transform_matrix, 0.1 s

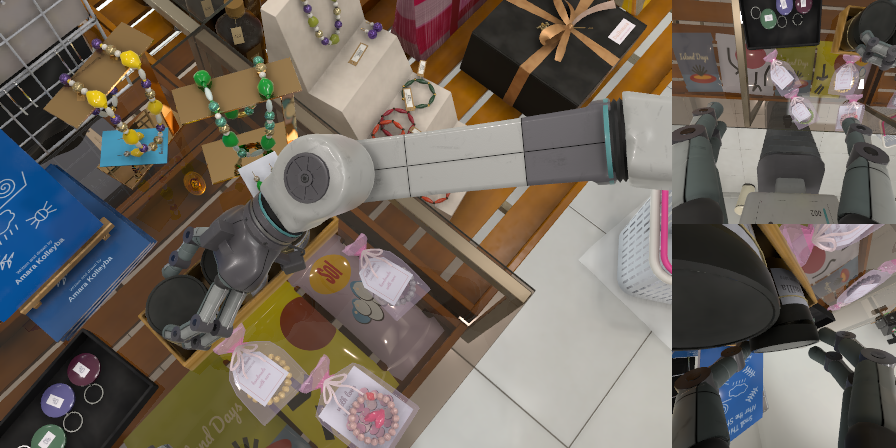R 620 -116 92, 26 75 -61, -83 49 25, 67, tips 0 -44 145, 12 45 146, -12 36 147. L 487 53 241, 0 0 -100, 0 -100 0, 126, tips 0 75 145, 12 -74 147, -12 -74 147. Camera 396 -119 742, 23 -27 -94, -74 -67 1
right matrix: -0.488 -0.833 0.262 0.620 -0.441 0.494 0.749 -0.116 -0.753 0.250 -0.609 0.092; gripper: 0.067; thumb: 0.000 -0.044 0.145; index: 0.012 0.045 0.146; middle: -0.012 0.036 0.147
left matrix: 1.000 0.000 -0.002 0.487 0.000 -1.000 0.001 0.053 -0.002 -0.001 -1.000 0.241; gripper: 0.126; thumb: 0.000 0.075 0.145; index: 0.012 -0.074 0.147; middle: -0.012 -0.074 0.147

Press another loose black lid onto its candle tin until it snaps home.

right matrix: -0.437 -0.847 0.302 0.618 -0.446 0.496 0.745 -0.116 -0.781 0.191 -0.594 0.093; gripper: 0.052; thumb: 0.000 -0.038 0.145; index: 0.012 0.035 0.146; middle: -0.012 0.035 0.146
left matrix: 1.000 0.000 -0.001 0.487 0.000 -1.000 0.001 0.053 -0.001 -0.001 -1.000 0.241
